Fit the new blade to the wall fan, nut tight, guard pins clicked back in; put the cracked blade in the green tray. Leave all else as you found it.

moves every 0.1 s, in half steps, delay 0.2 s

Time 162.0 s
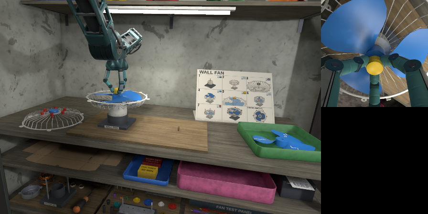C516 R451551485500600500600500503024t500480651i517510652m482510652e455503421

R502502500500524500500i475487485
R502502500500540500500i475487485
R502502500500532500500t500519490i475487485
R502502500500514500500i475487485
Ri475487485
Ri475487485
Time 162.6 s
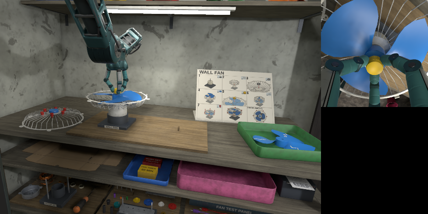C516 R451551485500600500599500485024t500480651i517510652m482510652e455505418

Rt500514493i480490489m520488488
Rt500505498i493497497m507496497
Rt500499500i501500500m499500500
Rt500499500
Rt500498500i501501500m499501500
Rt500498500i502501500m498501500
R500502500t500495500i505503500m495503500
Rt500488500i510506500m490506500
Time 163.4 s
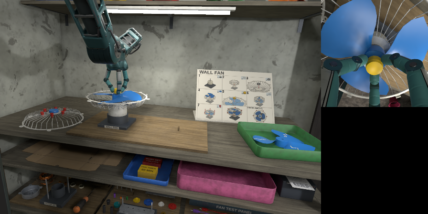C516 R451551485500600500598500482029t500477652i519511652m480512652e455505418

hold
Rt500493500m494503500
hold
hold
hold
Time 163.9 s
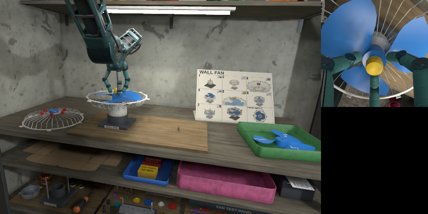C516 R451551485500600500598500482052t500465652i530517652m470517652e455505418

hold
R521498468
R538496442
R535498459
R519498494
R502500520
R490502532
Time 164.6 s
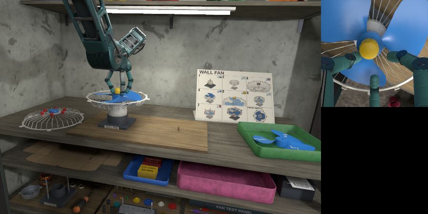C516 R456551477500600501598500482052t500465652i530517652m470517652e457509412

R493500542t500500501
R505498548
R520500541t500504500
R523500535t500506499
R500500535t500507499
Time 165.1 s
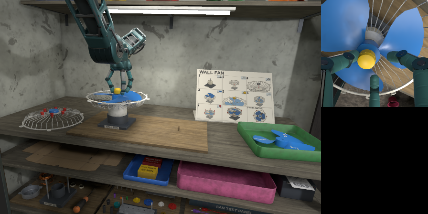C516 R455551484500600500599500483055t500461653i530517652m470517652e457504419

R470500534t500507499
R460500513t500501500
R468500490t500498500
R470500479
R460500481
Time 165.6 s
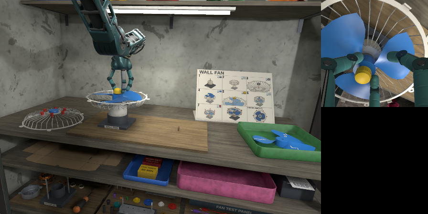C516 R454551492500600500598500482051t500468653i530517652m470517652e457499425

R456500494m505497499
R460500501m506496499
R470500481m507496499
R484500456m508496498
R509502458m502499500
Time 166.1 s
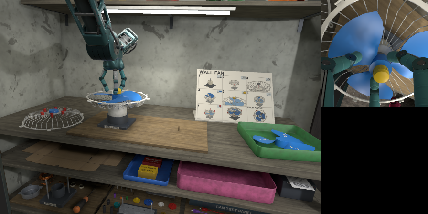C516 R445551489500600500598500482055t500466653i530517652m466519653e452503421

R529500479m499501500
R536500483
R534500475
R524500467i495497499
R518500464i494496499
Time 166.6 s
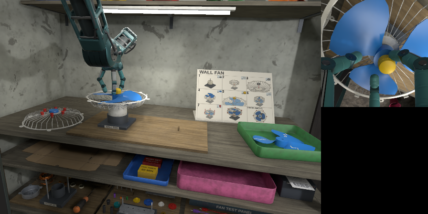C516 R447551482500600501599500483055t500466653i534519653m471517652e453508415

R533500482i493496499
R546500508i493496499
R531502527i499499500
R507502535i501501500
R497500541
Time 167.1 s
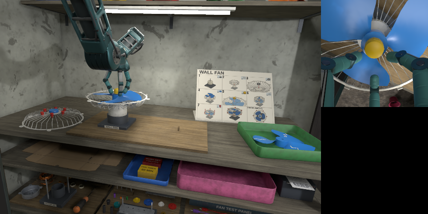C516 R455551477500600500598500482051t500466653i528516652m471517652e456509412

R506500546
R517500540t500505499
R523500535t500506498
R501500536t500507498
R472500536t500507498
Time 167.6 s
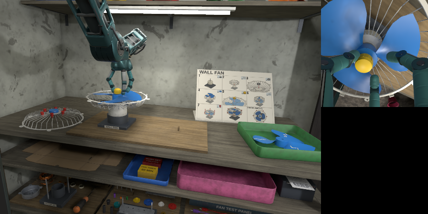C516 R456551486500600500599500483055t500461653i529517652m471517652e458503420

R460498513t500501500
R467498488t500498501
R467500478
R460500481
R456500494
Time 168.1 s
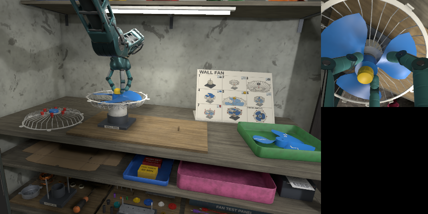C516 R453551491501600500598499482052t500467652i529517652m469518653e456500424

R460500501m506496499
R470500481m507496499
R484502458m507496498
R509502458m501499500
R528498477
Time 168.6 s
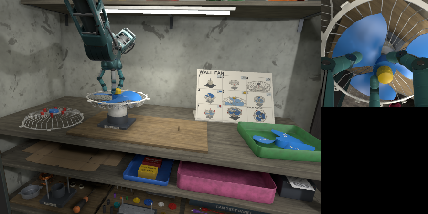C516 R443551488500600500598500482052t500466652i529517652m470517653e452504420

R536498483m498501501
R535502477
R523502480
Ri494497499
hold
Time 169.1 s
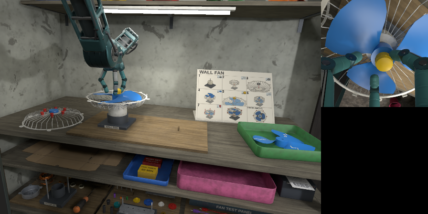C516 R448551481500600501598500483055t500466652i534519653m471517653e454508414

Ri493496499
hold
R501500492i492495498
R504500479i492495498
R516500477
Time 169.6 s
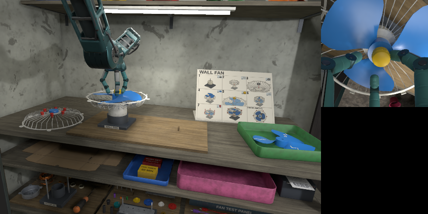C516 R450551480500600500598500482054t500466652i533519653m471517653e454509413

R537500493i492495498
R542498517
R522500531i502501501
R501500536i505503501
R500500543
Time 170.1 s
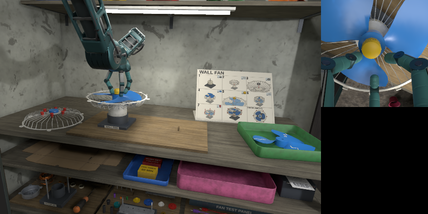C516 R456551478500600500598500482048t500466652i525514651m471517653e457509413

R510500545
R523500538t500506499
R517500536t500507499
R486500537
R462498527
